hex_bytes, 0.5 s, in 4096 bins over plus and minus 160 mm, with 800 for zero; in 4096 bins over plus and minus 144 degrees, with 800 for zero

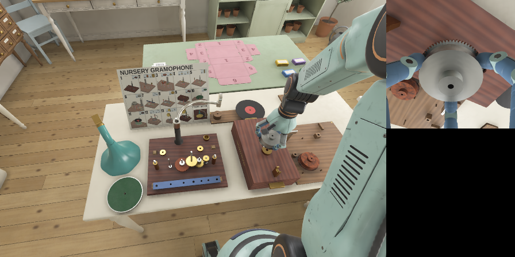R 304 589 383, 1 100 0, -10 1 99, 69, tips 0 -43 147, 37 21 146, -36 21 146. Base. Head -8 54. Camera 759, 0 81 59, 100 0 0

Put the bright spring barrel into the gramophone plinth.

EA77DD71E7FF7F98019F0800800800800800800800800800800800800800800
